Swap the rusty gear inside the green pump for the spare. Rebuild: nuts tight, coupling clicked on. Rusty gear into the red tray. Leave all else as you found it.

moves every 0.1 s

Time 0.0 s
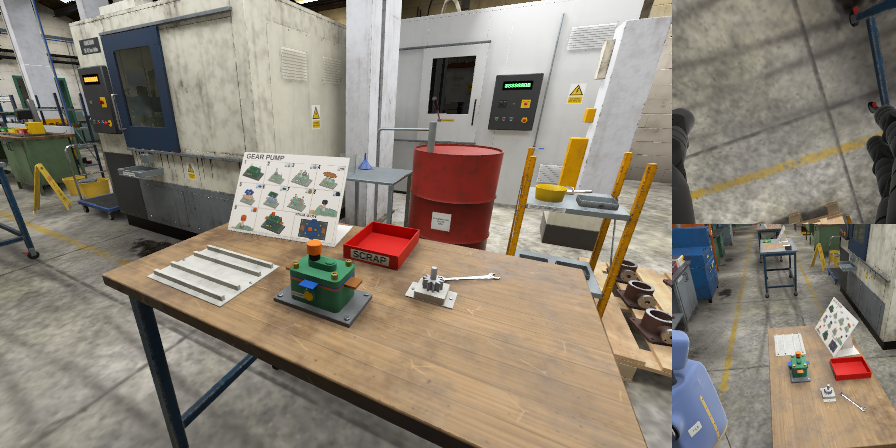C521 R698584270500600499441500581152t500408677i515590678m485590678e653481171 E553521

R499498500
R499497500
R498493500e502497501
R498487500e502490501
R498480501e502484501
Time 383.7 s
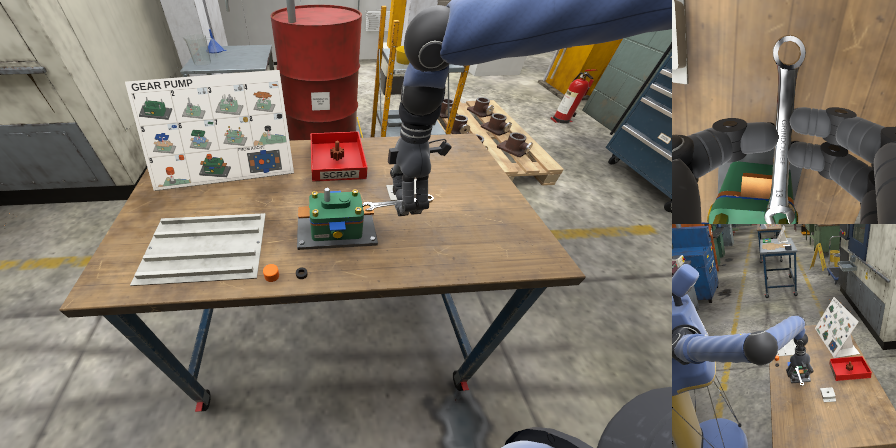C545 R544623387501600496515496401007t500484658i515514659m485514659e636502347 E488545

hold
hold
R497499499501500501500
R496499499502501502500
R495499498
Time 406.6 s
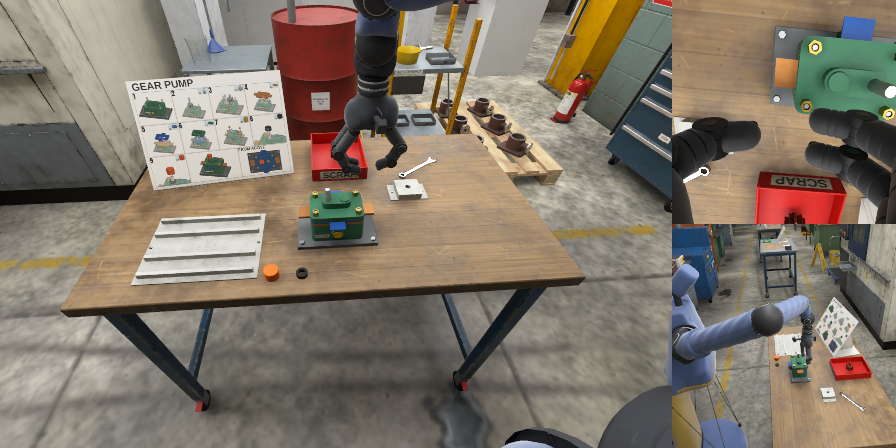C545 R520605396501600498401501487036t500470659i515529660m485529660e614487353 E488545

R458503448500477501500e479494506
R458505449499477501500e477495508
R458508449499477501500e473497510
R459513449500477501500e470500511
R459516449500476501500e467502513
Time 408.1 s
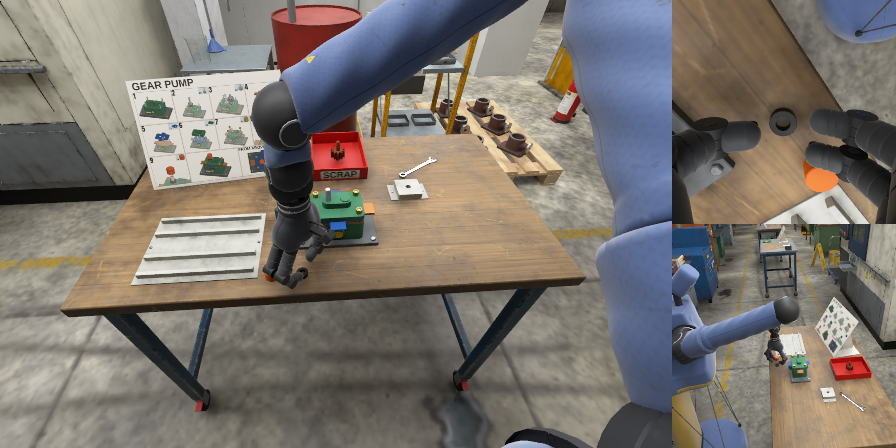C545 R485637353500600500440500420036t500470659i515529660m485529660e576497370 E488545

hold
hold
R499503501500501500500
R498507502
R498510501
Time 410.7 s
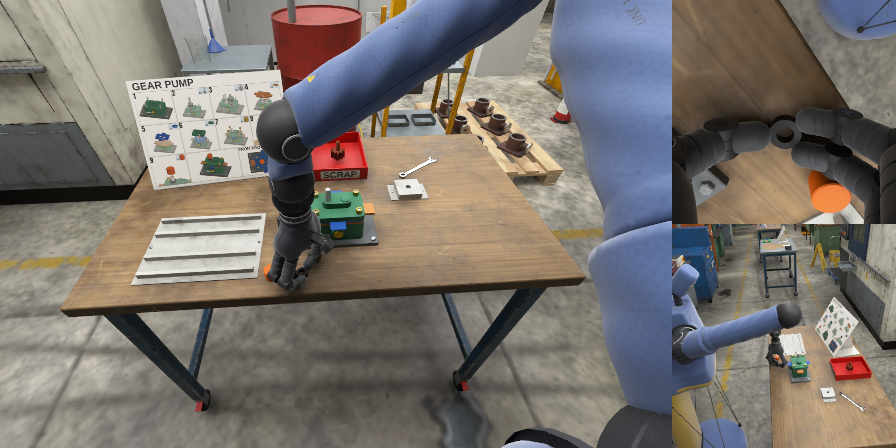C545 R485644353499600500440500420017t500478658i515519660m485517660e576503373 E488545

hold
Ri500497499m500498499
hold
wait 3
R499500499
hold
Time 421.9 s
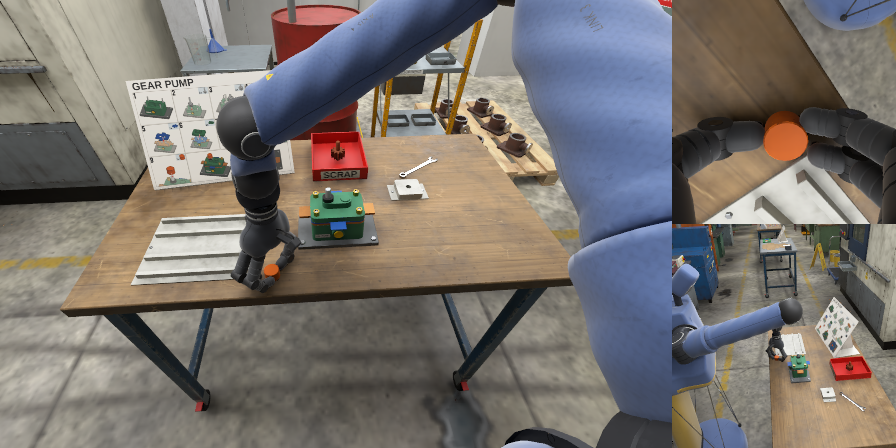C545 R468644353498600495440495420029t500474658i515521660m485530660e563505375 E488545

Rt500510494i500491495m500490496
Rm500491497
R499499499t500511496i500490496m500491497
Rt500512495i500489495m500491497
Rm500490497
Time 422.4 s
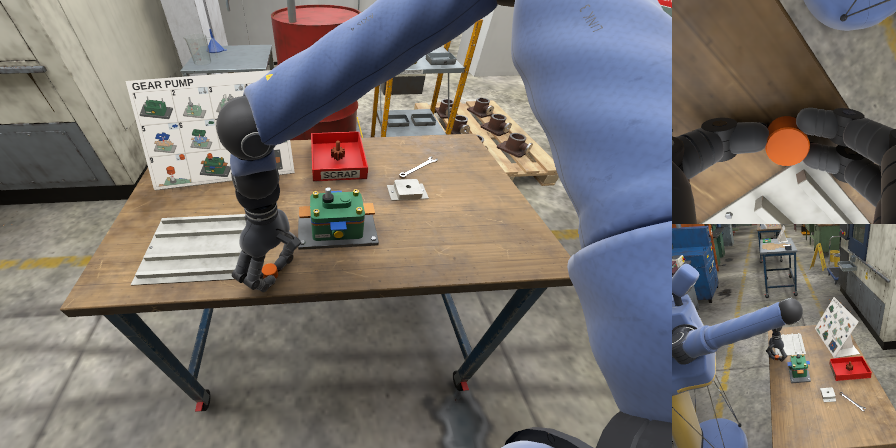C545 R468644353498600495440495420023t500477657i515519659m485526659e563505375 E488545

Rt500513494i500488495m500489496
hold
Rm500488496
hold
hold
hold
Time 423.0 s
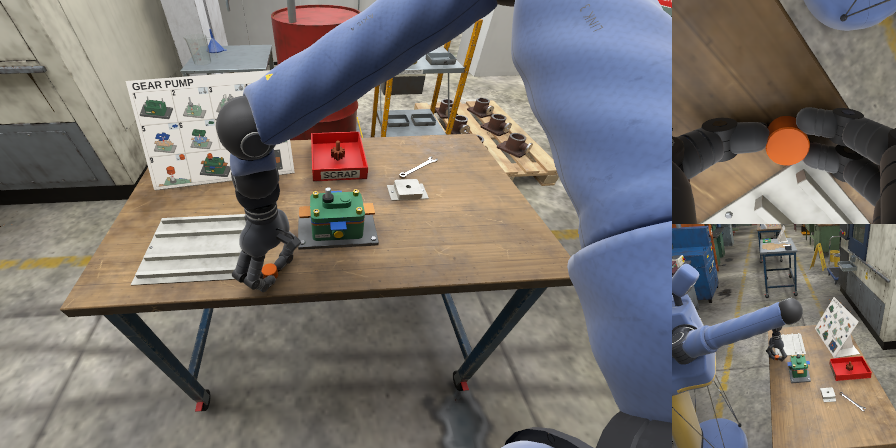C545 R468644353498600495440495420022t500477657i515519660m485525659e563505375 E488545

R499490499e503492497
R500479499
R503465502t500514493i500487493m500487494
R507457507t500513494i500488494m500488495
R514451516t500514493i500487493m500487494e530470485
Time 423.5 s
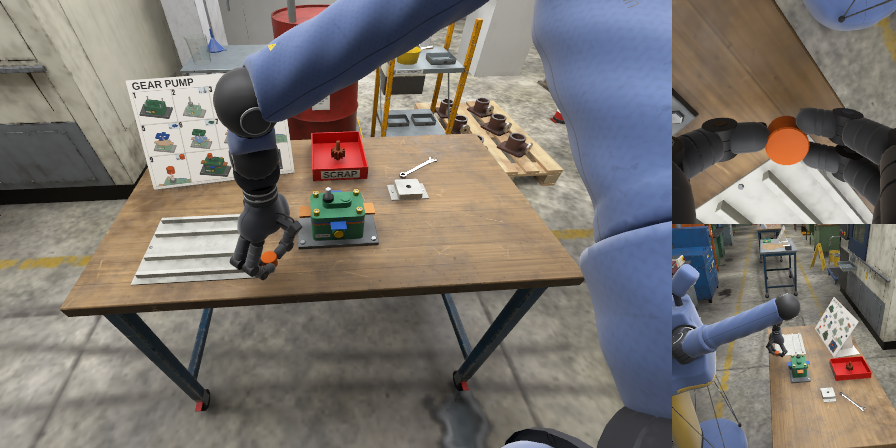C545 R469634353497600496440495420022t500477657i515518660m485525659e568496371 E488545

R522451523t500516492i500485492m500486493e536470483
R528454529t500518491i500484491m500484492e540475482
R531460533i500483491m500483492e540482483
R533466536t500520490i500482491m500482492e538487485
R534471538e535489486
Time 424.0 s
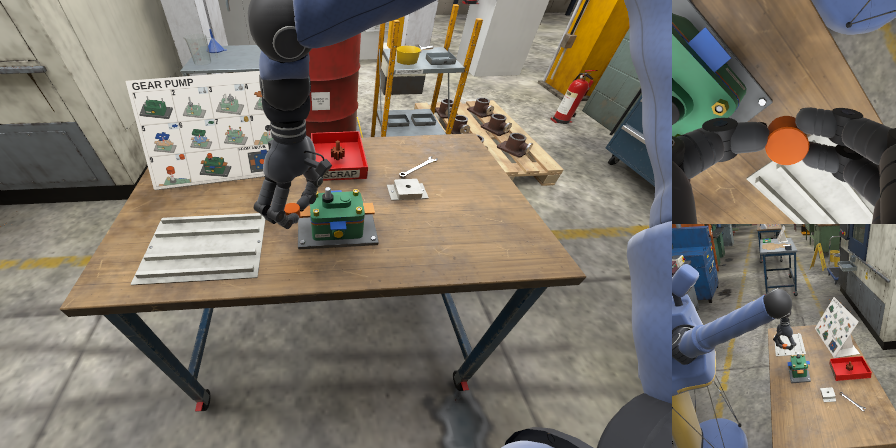C545 R484610370497600495440494420022t500477658i515518660m485525659e588484362 E488545

R532478536e529493488
R530485533501500499500e524497491
R526493528e519502495
R522499524e514504498
R513509514e507508502
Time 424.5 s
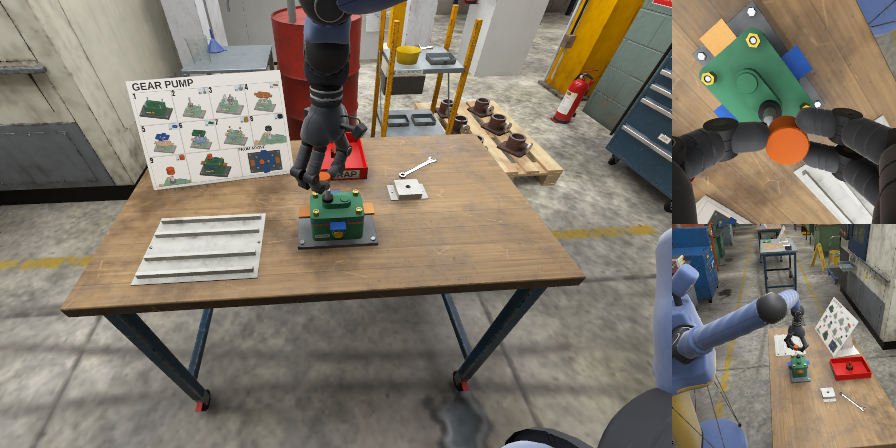C545 R498604385497600495440494420022t500478658i515518661m485525660e600482357 E488545

R504513505e501509505
R500511499
Rm500481490
hold
hold
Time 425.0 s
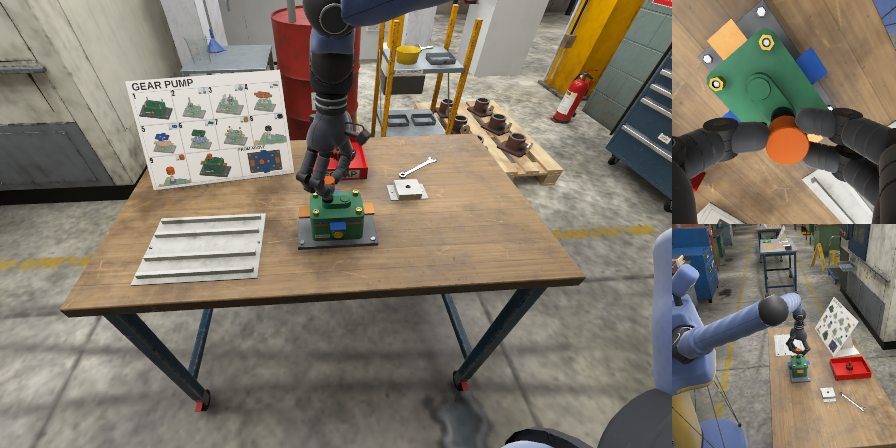C545 R501608388497600496440495420022t500478658i515518660m485525660e600485358 E488545

hold
R499500500
R499501500
R499503499
R500504498
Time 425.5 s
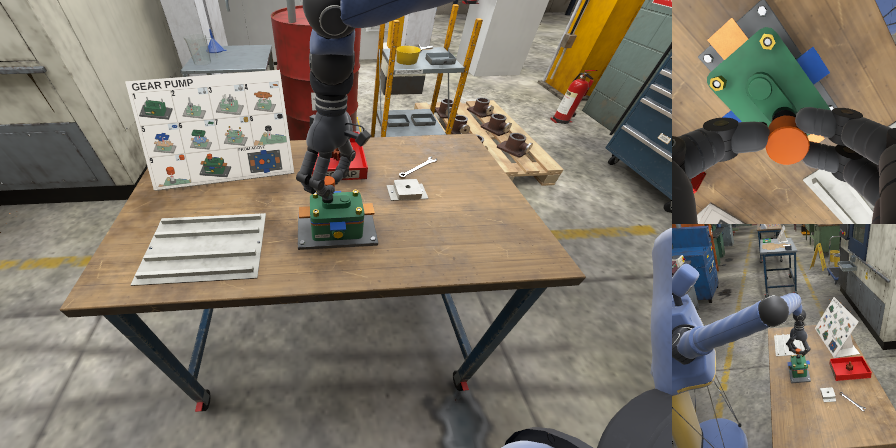C545 R501609388497600496440495420022t500478658i515518660m485525660e600485359 E488545

R500504498
R499504498
R499504499
R499505499
R499506498
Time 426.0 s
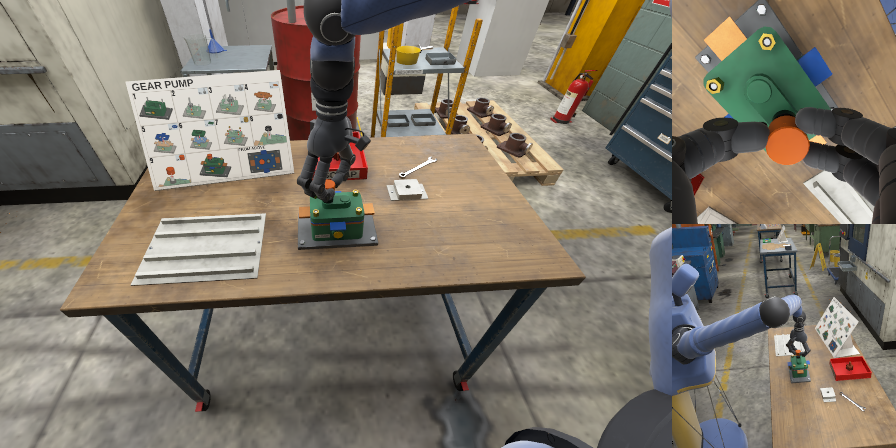C545 R501611388497600496440495420022t500478658i515518660m485525660e600487360 E488545

R499507498
R499506498
R499507498t500519491i500482490
R499508499
R499509499t500520488m500483492
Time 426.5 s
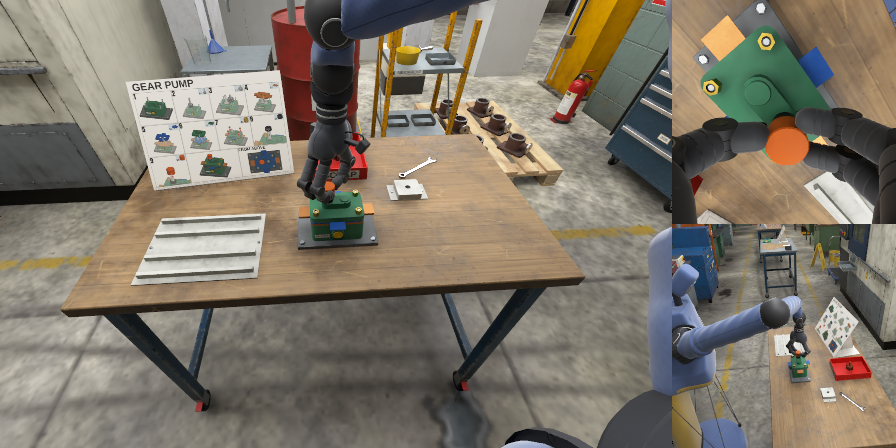C545 R501613388497600496440495420022t500477658i515518660m485525659e600488361 E488545

hold
R499499499
hold
hold
hold
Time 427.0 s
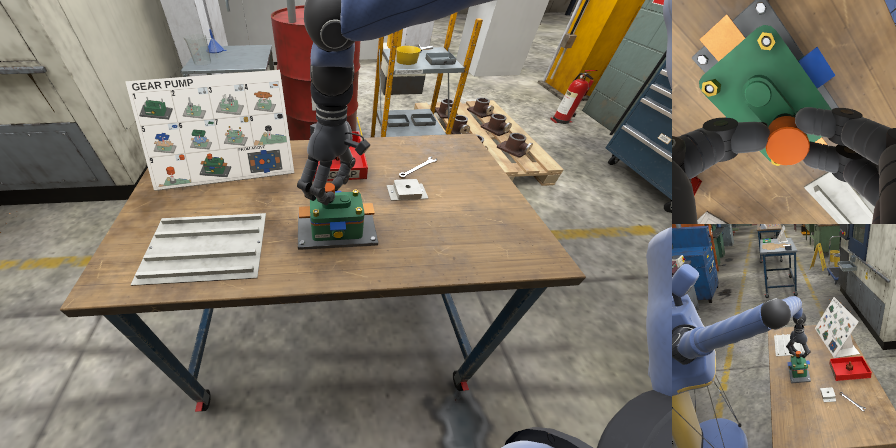C545 R501614388497600496440495420022t500478658i515518660m485526659e600488360 E488545

hold
hold
R499499498
R499498498
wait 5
R499497499
R499496499
hold
hold
hold
R499497499t500510494i500491495m500491496
R499498499t500500499i500499500m500499500
Rt500498500i500501500m500501500
Rt500497500i500503500m500503500
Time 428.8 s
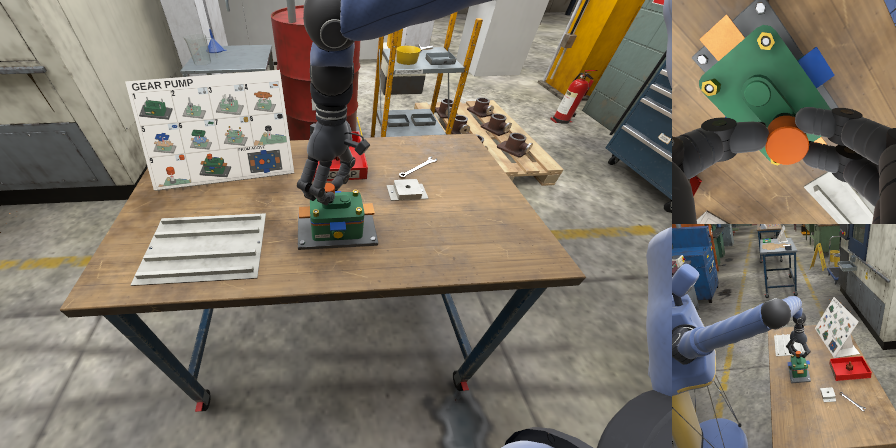C545 R501613388498600496440495420024t500476658i515518661m485526660e600488360 E488545

Rt500497500i500504500m500504500
Rt500492501i500513499m500508500
Rt500490500i500517499m500510505
R500493498t500494500i500510499m500506502
R500482498t500493504i500511508m500510513
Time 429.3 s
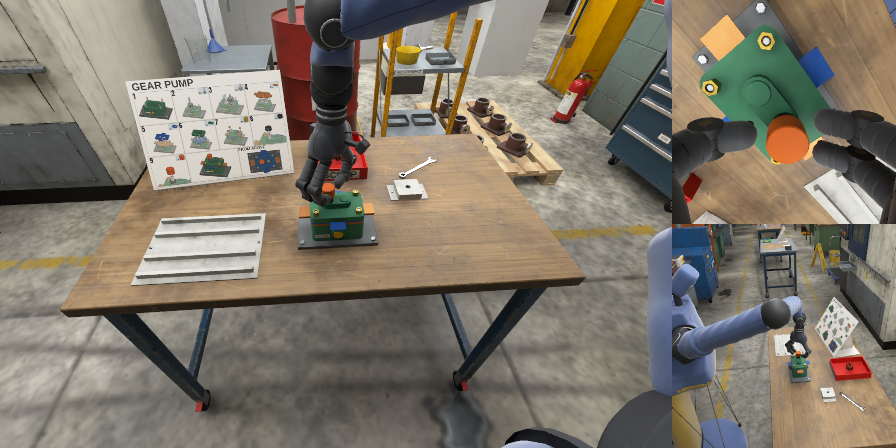C545 R501613388497600496440495420046t500466659i515534660m485536663e600488360 E488545

R500469498t500490514i500510516m500511513
R499459498t500479517i500519516m500517512e503480487
R499455498m500513506e502478486
R498456499i500510504m500508503e501479487
R499463499i500504501m500503501e501484489
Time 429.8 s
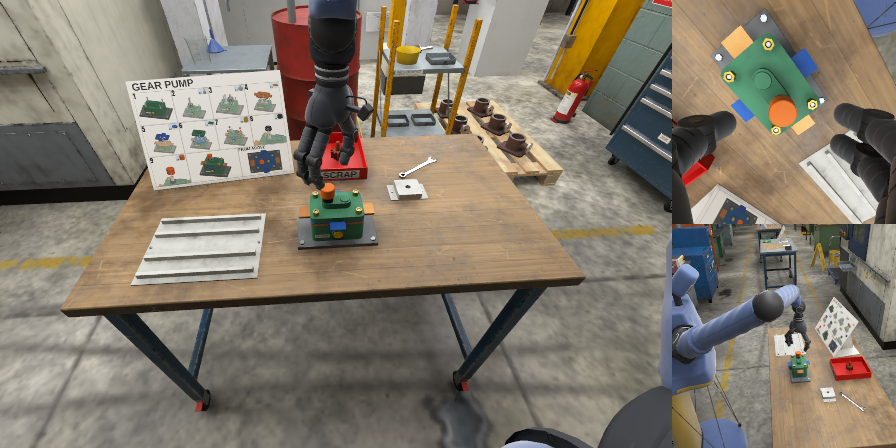C545 R501593388497600496440495420087t500445677i515554678m485556678e602478354 E488545

R499472499t500499499
R499482499t500499500
R499491499
Rt500499500
hold
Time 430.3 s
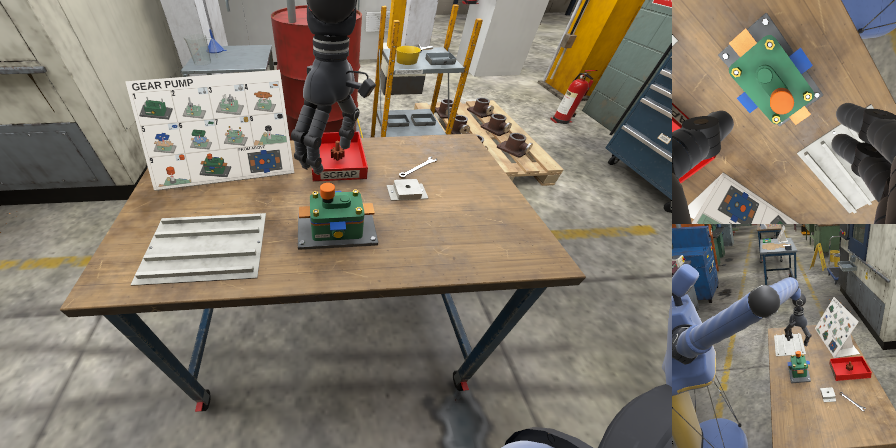C545 R501585388497600496440495420090t500443677i515555678m485556678e602474351 E488545

hold
hold
hold
hold
hold
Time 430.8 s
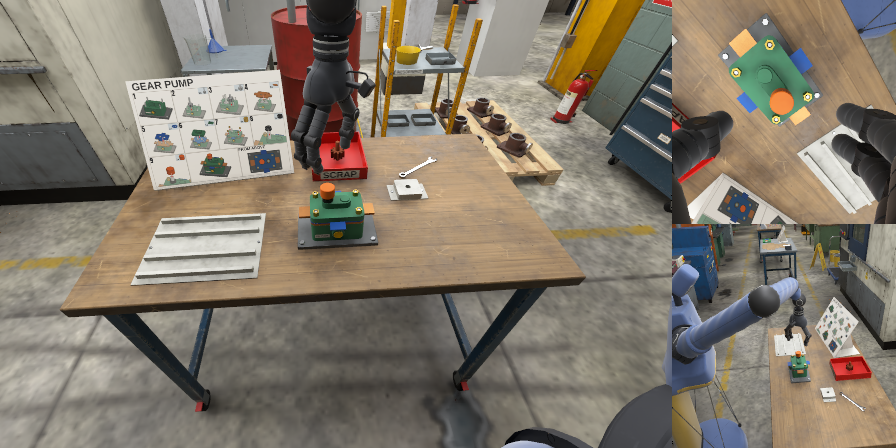C545 R501585388497600496440495420090t500443676i515555678m485556678e602474351 E488545

hold
hold
hold
hold
hold
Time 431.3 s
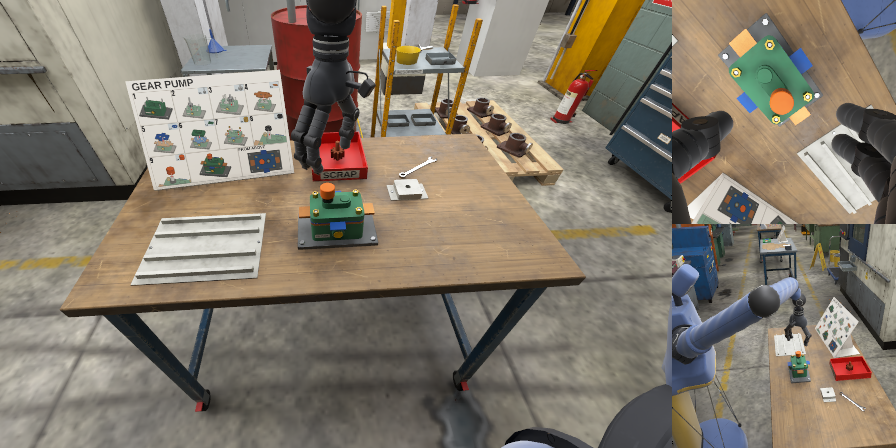C545 R501585388497600496440495420090t500443676i515555678m485556678e602474351 E488545

done
